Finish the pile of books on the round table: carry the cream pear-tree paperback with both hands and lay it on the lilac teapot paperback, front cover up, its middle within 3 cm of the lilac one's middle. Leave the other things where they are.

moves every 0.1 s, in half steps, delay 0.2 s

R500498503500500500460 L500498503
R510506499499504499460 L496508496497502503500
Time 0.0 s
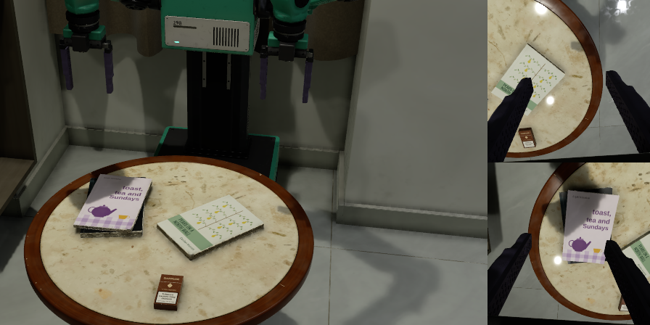C533 R420686604500600500599500486080e392639673 L527683592500600500599500486080e568636653

R521520493494510497460 L489520486493508507500
R537534486493516496489 L482536476489514511500
R549544479490522493500 L474548469485518516500
R558552476487526493500 L469554463483520520500
R561554476487528493500 L467556462482522521500
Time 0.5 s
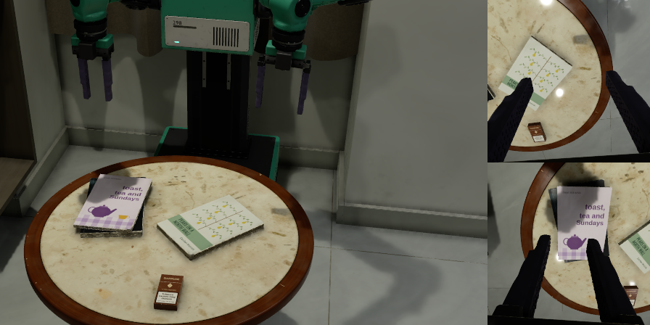C533 R426692602502600496597497477040e393640672 L524689588493600494598505478080e570638653

R561552476487528493500e515508482 L469556461480522520500
R561552476486528492500e517508480 L467554459480522520500
R561550476486528492500e520510477 L467552462480522520500
R561550476487528490500 L467552462480522520500
R559550474486528492500 L467552462480522520500
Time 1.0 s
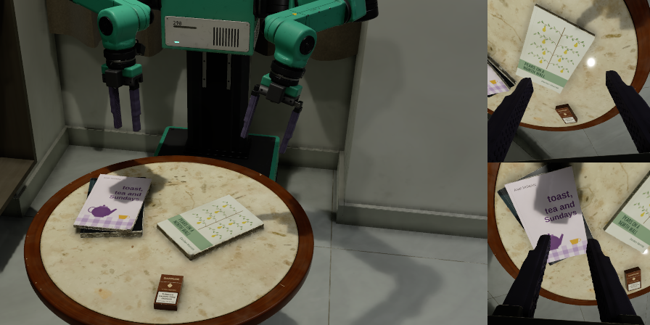C533 R442707594506598483587487453040e396643667 L515705577472594482589518457080e572647651

R559550474486528492500 L466552461482522521500e489532483
R559550474486528492500 L467552462482522521500e484532482
R559552474487528493500 L467552462480520520500
R556554474487528493500 L466554463480520520500
R555554476486528492500 L467556465480520520500
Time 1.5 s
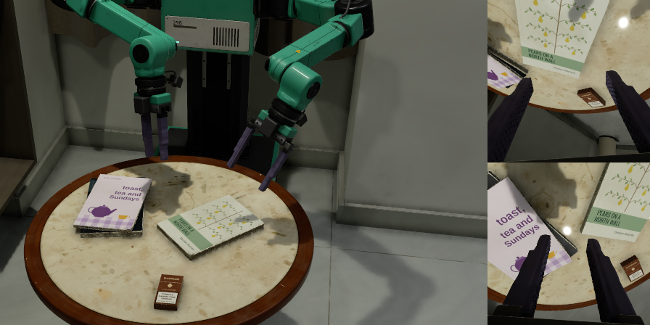C533 R461723586506595469569474432040e406648657 L505722565449582474572524434080e570658646

R554558477486526492500 L470558468482520518500
R551560477487524493500e554536474 L472560469483520517500
R541554481489520494500 L476556476486516514500
R527542487493514496500 L484544485490510510500
R513526493494506497500 L490526493494504506500
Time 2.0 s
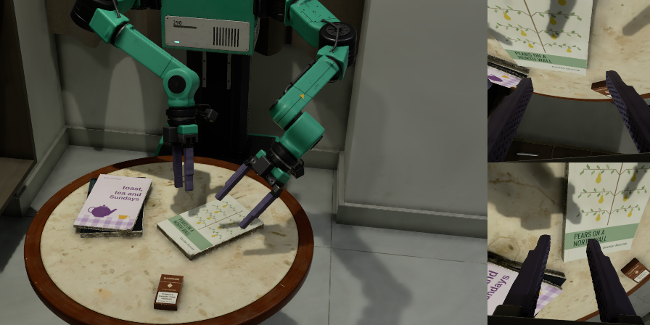C533 R474738581504591459551463422040e417656651 L498737557433569474555524420080e561671641

R504508499
hold
hold
hold
hold
hold
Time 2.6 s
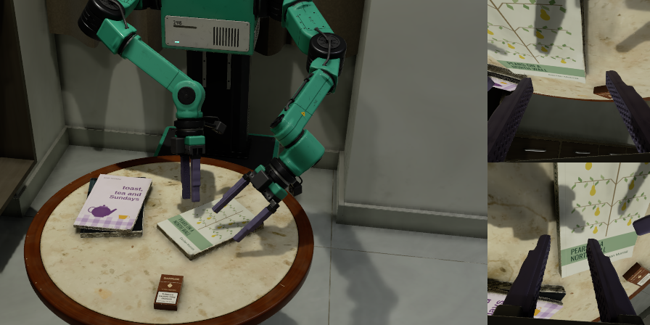C533 R477743579504590456547460421040e421660650 L496742555429566474552523418080e555678639

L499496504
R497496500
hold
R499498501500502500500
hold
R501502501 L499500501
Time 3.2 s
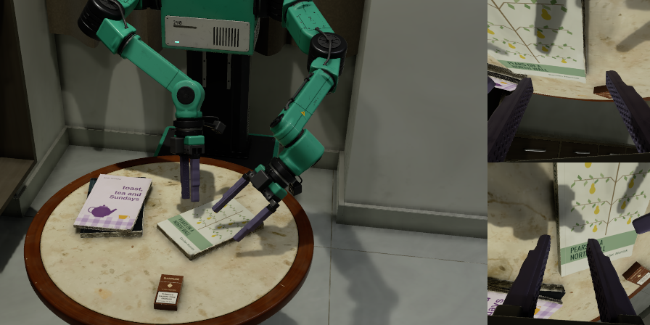C533 R476742579503590456547460421040e421660650 L496742555429566474552523418080e555677640

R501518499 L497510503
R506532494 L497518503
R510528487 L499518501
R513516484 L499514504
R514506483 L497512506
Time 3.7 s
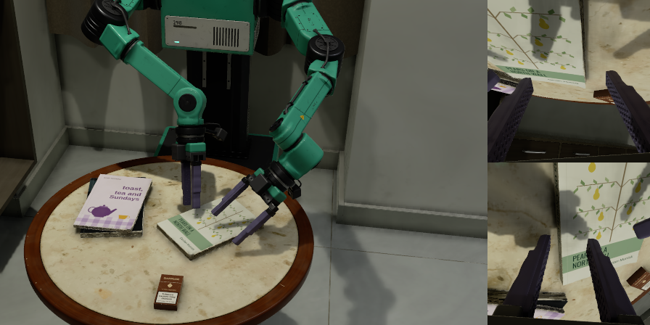C533 R478748577503590457546460421040e424664649 L496745555429566474552523417080e553679639

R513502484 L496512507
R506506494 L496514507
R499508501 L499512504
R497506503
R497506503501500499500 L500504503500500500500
